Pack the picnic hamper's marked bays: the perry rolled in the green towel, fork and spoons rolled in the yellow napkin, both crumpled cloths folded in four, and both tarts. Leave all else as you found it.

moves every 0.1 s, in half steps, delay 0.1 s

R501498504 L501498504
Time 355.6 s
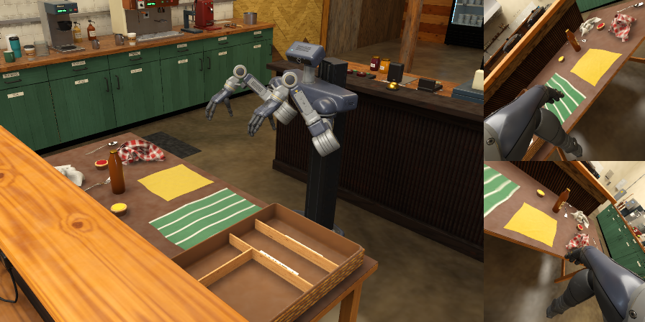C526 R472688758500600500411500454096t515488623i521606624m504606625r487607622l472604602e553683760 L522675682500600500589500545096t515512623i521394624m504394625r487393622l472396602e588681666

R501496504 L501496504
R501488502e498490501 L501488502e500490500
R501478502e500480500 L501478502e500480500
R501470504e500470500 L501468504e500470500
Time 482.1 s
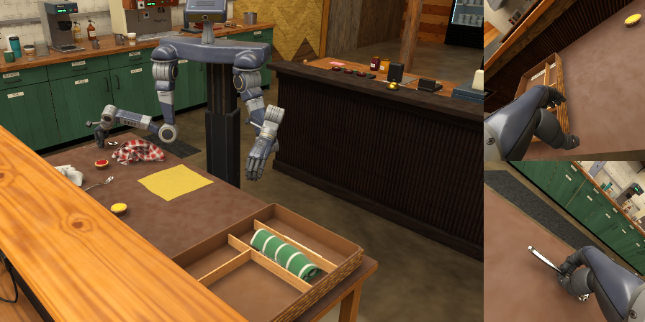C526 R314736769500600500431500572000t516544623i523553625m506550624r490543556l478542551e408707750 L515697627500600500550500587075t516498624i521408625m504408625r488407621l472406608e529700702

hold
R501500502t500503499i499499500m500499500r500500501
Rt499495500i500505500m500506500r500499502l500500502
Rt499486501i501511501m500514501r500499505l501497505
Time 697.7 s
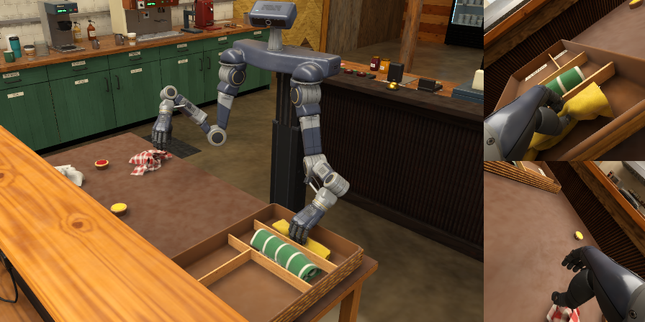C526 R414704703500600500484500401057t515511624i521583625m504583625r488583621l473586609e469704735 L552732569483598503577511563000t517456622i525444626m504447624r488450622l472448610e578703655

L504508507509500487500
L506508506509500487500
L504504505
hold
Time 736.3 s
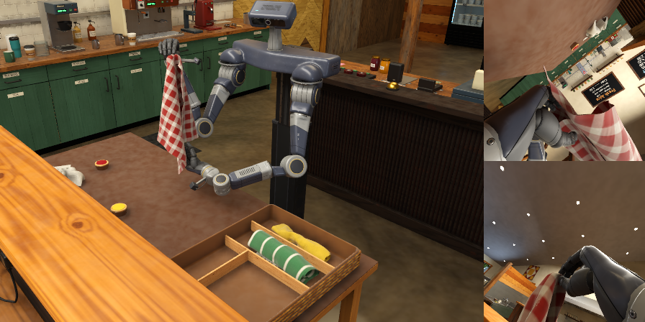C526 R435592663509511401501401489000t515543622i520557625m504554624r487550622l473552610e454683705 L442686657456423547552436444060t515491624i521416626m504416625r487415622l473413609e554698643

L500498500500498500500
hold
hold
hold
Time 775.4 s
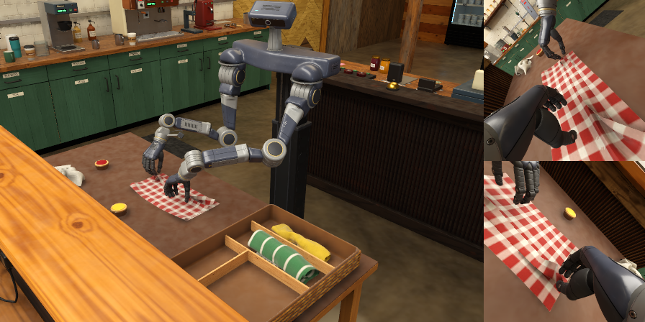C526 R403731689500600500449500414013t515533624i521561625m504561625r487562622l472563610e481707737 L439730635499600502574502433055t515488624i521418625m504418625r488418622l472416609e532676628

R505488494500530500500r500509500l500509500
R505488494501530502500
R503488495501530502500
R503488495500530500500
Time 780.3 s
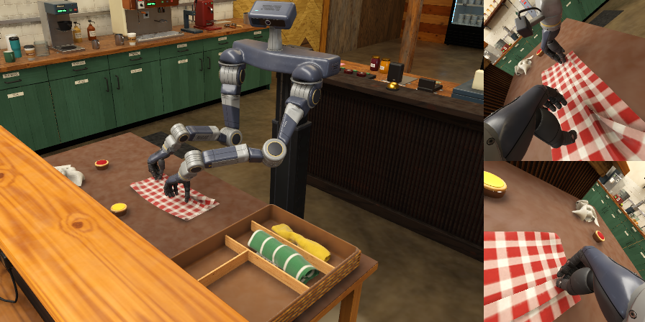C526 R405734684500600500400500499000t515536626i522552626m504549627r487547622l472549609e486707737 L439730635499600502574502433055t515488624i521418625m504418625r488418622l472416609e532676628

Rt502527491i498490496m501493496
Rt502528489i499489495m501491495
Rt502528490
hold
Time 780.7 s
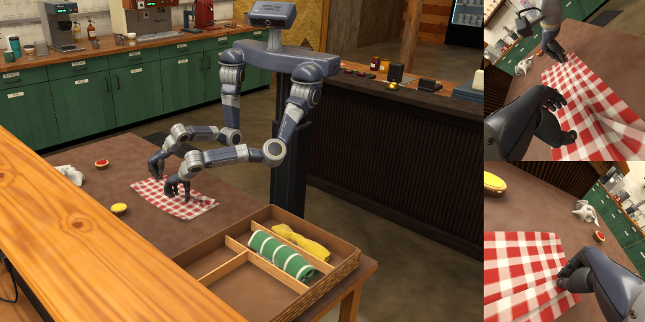C526 R405734684500600500400500499000t515538626i521551626m502550627r487547622l472549609e486707737 L439730635499600502574502433055t515488624i521418625m504418625r488418622l472416609e532676628

Rm503491495
hold
R503492503
R502478508i498488495
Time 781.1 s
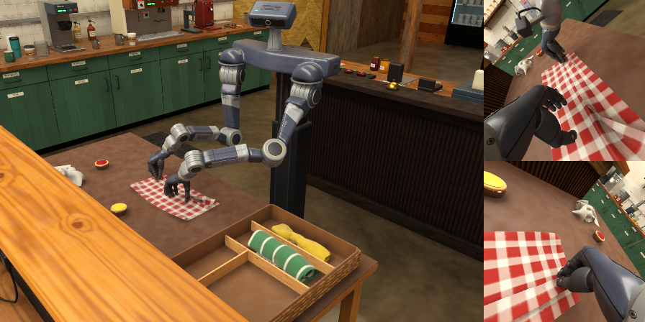C526 R405734684500600500400500499000t515538626i522551626m503551627r487547622l472549609e486707737 L439730635499600502574502433055t515488624i521418625m504418625r488418622l472416609e532676628

R503472510501496502500
R505474509500492506500
R505476509498488509500
R505476509498484509500
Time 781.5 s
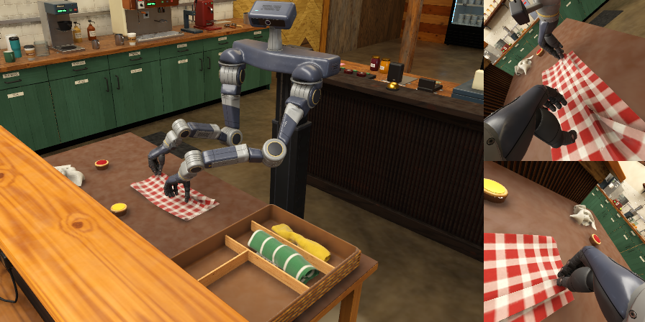C526 R405729686497600500400497495000t515539626i520553626m504551627r487547622l472549609e486707738 L439730635499600502574502433055t515488624i521418625m504418625r488418622l472416609e532676628

R505478511500484508500
R505478511498486509500
R505482509498490507500
R503492503499494504500
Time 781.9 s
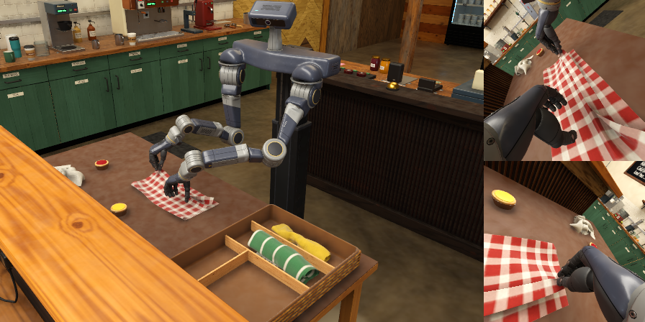C526 R406724688491600498402490483000t515539626i520553626m504551627r487547622l472549609e488708743 L439730635499600502574502433055t515488624i521418625m504418625r488418622l472416609e532676628

hold
hold
hold
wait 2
R504498505490498509500
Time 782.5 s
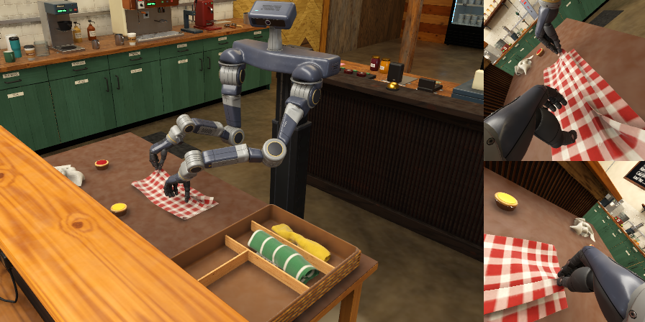C526 R406724688489599498402489482000t515539626i520553626m504551627r487547622l472549609e488708744 L439730635499600502574502433055t515488624i521418625m504418625r488418622l472416609e532676628

R506496506481494520500
R509496508478492523500
R509496508478494523500
R509498508478494523500
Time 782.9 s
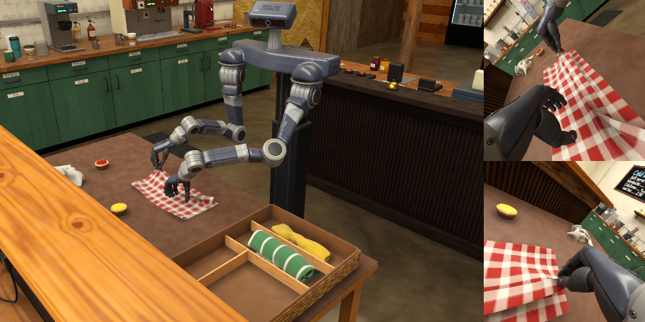C526 R406723688478597486405476480000t515539626i520553626m504551627r487547622l472549609e492708756 L439730635499600502574502433055t515488624i521418625m504418625r488418622l472416609e532676628

R507498508478494523500
R507498508478494523500
R506498506478492525500e515482558
R506500506478492525500
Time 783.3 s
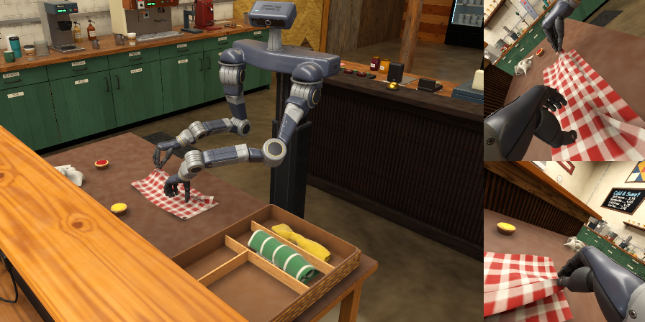C526 R407722689462587469412456482000t515539626i520553626m504551627r487547622l472549609e497705771 L439730635499600502574502433055t515488624i521418625m504418625r488418622l472416609e532676628

R506498506478494523500
R506500506481494518500
R506500505482496518500e528492502
R506500505484496517500
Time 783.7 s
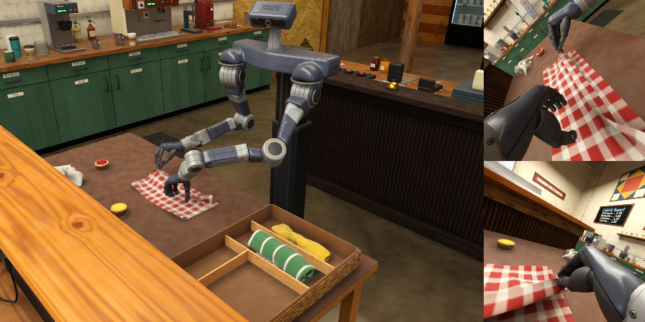C526 R407722690451574454422439486000t515539626i520553626m504551627r487547622l472549609e502702778 L439730635499600502574502433055t515488624i521418625m504418625r488418622l472416609e532676628

R507502504484494515500
R506502505484494515500
R505496503486496515500
R502494501492498509500
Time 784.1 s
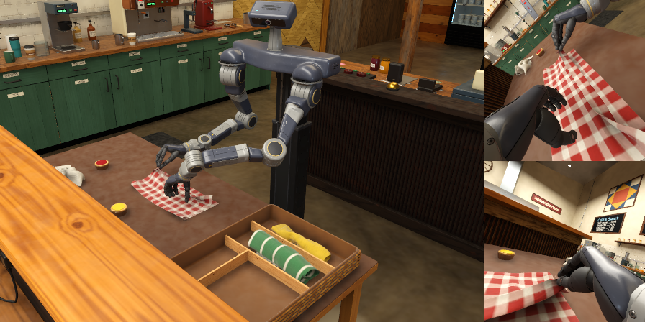C526 R408722690444560443432428491000t515539626i520553626m504551627r487547622l472549609e501699783 L439730635499600502574502433055t515488624i521418625m504418625r488418622l472416609e532676628

hold
hold
hold
hold
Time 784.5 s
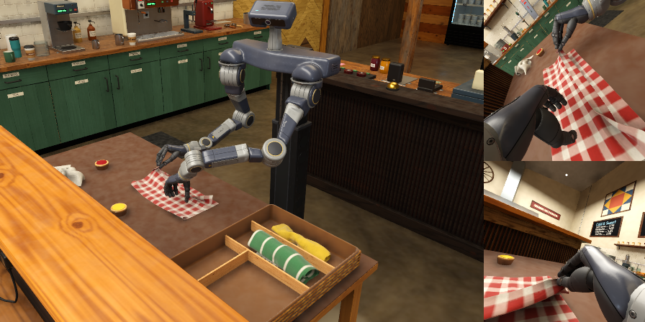C526 R408722690443558442433426492000t515539626i520553626m504551627r487547622l472549609e501699784 L439730635499600502574502433055t515488624i521418625m504418625r488418622l472416609e532676628

L479502527e477490507
L457506553498500499500
L450508561
L450508561
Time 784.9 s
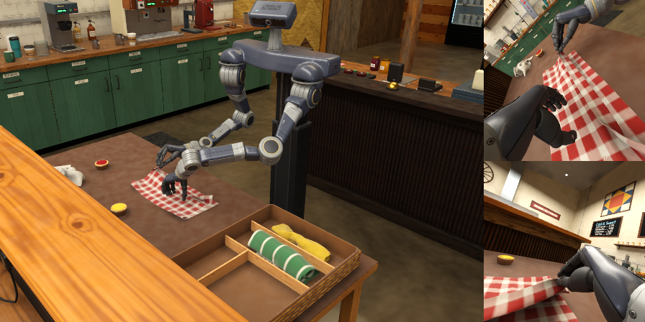C526 R408721690443558442433426492000t515539626i520553626m504551627r487547622l472549609e501699784 L434731640499600501574501433055t515488624i521418625m504418625r488418622l472416609e527674630

L449508559
L454506556500500500500
L471506542
L490508528498500501500
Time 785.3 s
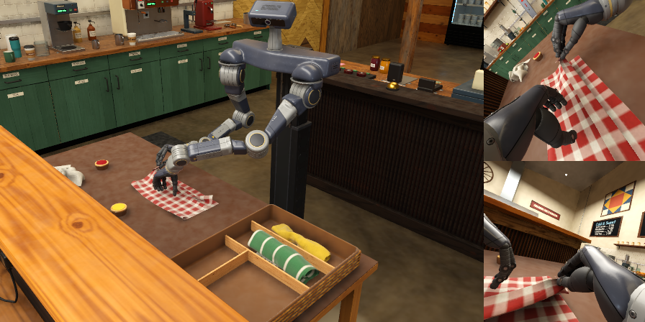C526 R408722690443558442433426492000t515539626i520553626m504551627r487547622l472549609e501699784 L422733653500600501574500433055t515488624i521418625m504418625r488418622l472416609e515671639

R504498499 L498508520
L501506518
L508502519
L517498520
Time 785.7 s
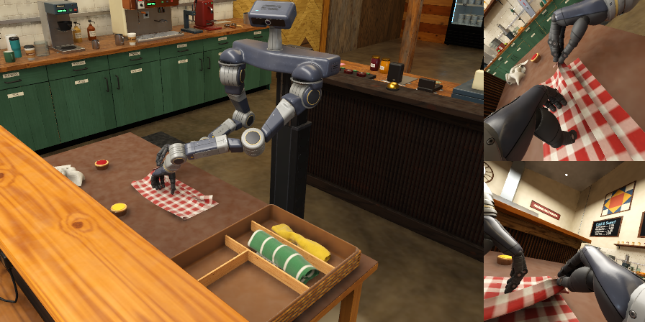C526 R408722690443558442433426492000t515539626i520553626m504551627r487547622l472549609e501699784 L420735658500600500574500433055t515488624i521418625m504418625r488418622l472416609e513672642

L520494517e519508482
L522494516
L519492515
L517488514
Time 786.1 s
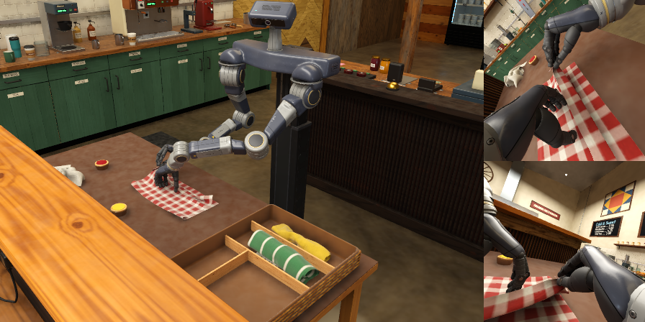C526 R408722690443558442433426492000t515539626i520553626m504551627r487547622l472549609e501700784 L423734663500600500574500433055t515488624i521418625m504418625r488418622l472416609e517674639

L515486514
R502500501 L515486514
R504504507497500503500 L517488514
R507506510495500506500 L517490516
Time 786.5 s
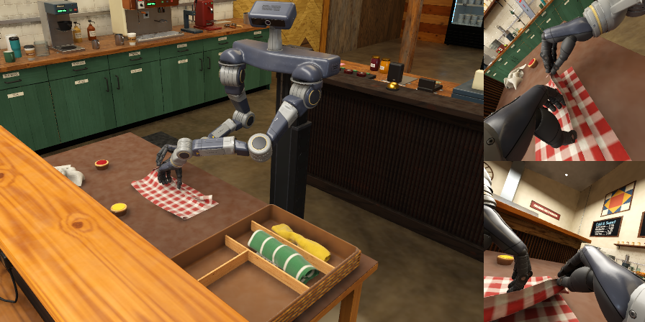C526 R408722690443558442433426492000t515539626i520553626m504551627r487547622l472549609e501700784 L426732666500600500574500433055t515488624i521418625m504418625r488418622l472416609e520675637

R510508512495500506500 L517492516
R510508512495500504500 L518492518
R507508510497500503500 L520498517
R507508508499500502500 L519504515
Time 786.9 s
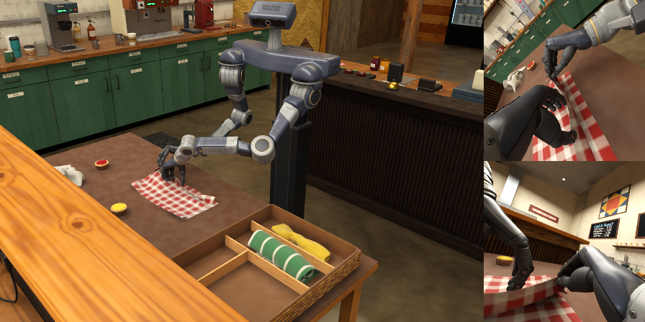C526 R409723693441553440436423495000t515539626i520553626m504551627r487547622l472549609e499698787 L430730669500600500574500433055t515488624i521418625m504418625r488418622l472416609e523677635

R506510506499500502500 L517506516
R506510506 L517506516
R507508508499500502500 L517508514
R507508508 L516510512
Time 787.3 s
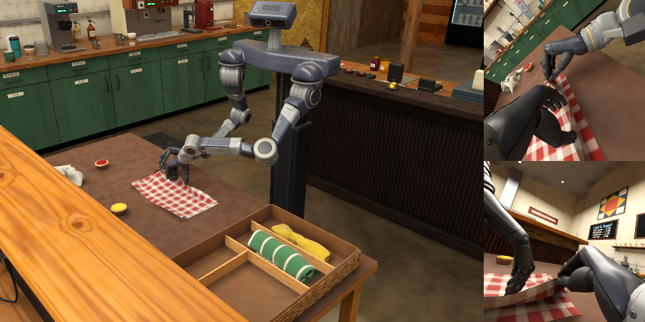C526 R410726694440552439437423496000t515539626i520553626m504551627r487547622l472549609e497697789 L433731673500600500574500433055t515488624i521418625m504418625r488418622l472416609e526679635

R506510506498500501500 L516510512
R506508506 L516510512
R504504505499500502500 L511506507
hold
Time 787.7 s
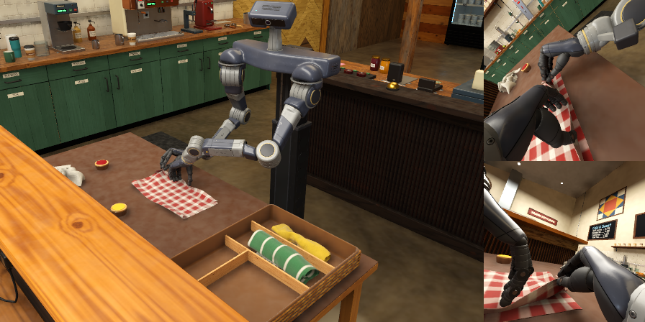C526 R411728696440551438438422497000t515539626i520553626m504551627r487547622l472549609e496697790 L436734675500600500574500433055t515488624i521418625m504418625r488418622l472416609e528682636

hold
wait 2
Li500501501
L504500499
hold
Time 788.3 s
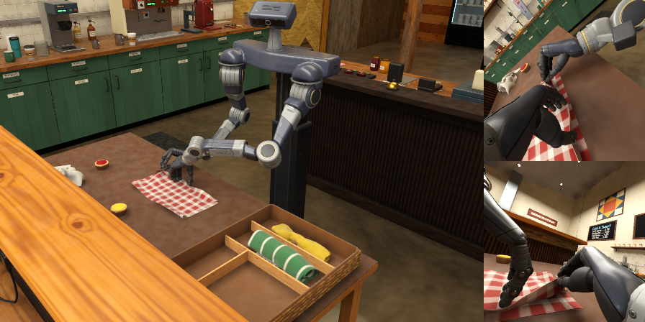C526 R411728696439550438438421497000t515539626i520553626m504551627r487547622l472549609e496697790 L437734676500600500574500433056t515488624i521417625m504418625r488418622l472416609e529682636

L504500499
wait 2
Li500500499
hold
Re485496507
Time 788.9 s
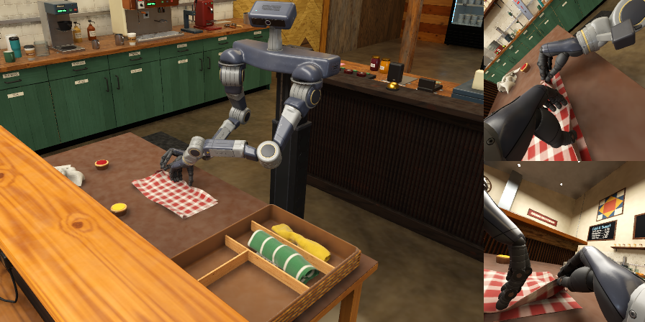C526 R411728696439550438438421497000t515539626i520553626m504551627r487547622l472549609e496697790 L437734675500600500574500433055t515488624i521418626m504418625r488418622l472416609e529682636

Re476494511
R503500503501500498500t502522492i500490496m501493496r500503500l500502501e481494512 L502498501499500498500
R504502505507500496500t501505497i501506500m500507499r500512501l498512502e491492511 L502496501494500494500
R504500507509498495500t500484499i501519500m500524501r499523502l499524501e499492511 L501494502491500490500
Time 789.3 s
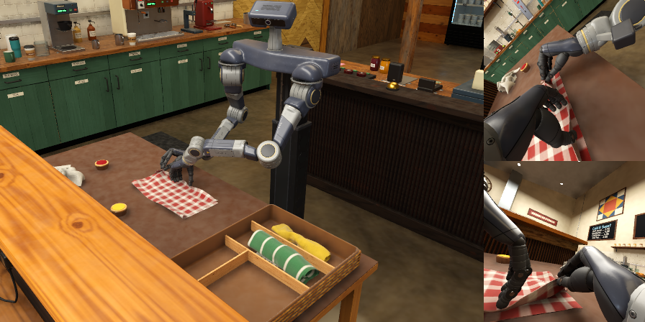C526 R411728696440551438438422497000t515539626i520553626m504551627r487548622l472550610e492696792 L437734675501600500574499433055t515488624i521418625m504418625r488418622l472416609e529682636

R504500507509498495500t500475499i500523499m500523499r500523501l500525499e505494509 L501494504491500490500
R504500507511498495500i500519499m500516498r501514499l502516499 L503496503491500490500
R506500506511498495500t500488499i500509499m500507498r501509498l502509499 L501494502489500491500
R506500506510498493500r500506499l501504499 L501494504490500488500e471474502
